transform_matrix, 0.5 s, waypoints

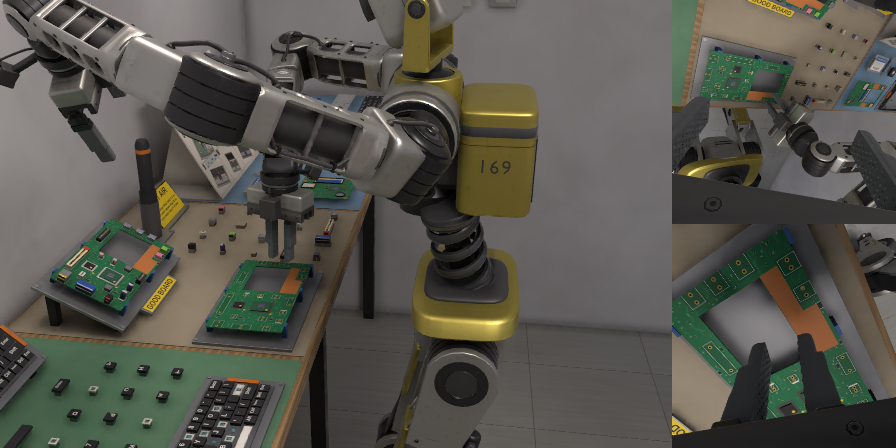R 297 -50 934, 2 6 -100, -95 30 0, 22. L 475 181 1243, -9 -54 -83, 16 -83 53, 110. Base. Camera -37 1197 1569, 17 -90 -41, -98 -18 -2
right matrix: -0.303 -0.953 0.016 0.297 -0.951 0.303 0.056 -0.050 -0.058 0.001 -0.998 0.934; gripper: 0.022
left matrix: 0.982 0.165 -0.093 0.475 0.089 -0.834 -0.544 0.181 -0.167 0.526 -0.834 1.243; gripper: 0.110
base: 0.000 0.000 0.000

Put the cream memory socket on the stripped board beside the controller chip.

right matrix: -0.087 -0.996 0.007 0.273 -0.996 0.088 0.019 -0.242 -0.020 -0.005 -1.000 0.916
left matrix: 0.982 0.165 -0.093 0.475 0.089 -0.835 -0.544 0.180 -0.167 0.526 -0.834 1.243
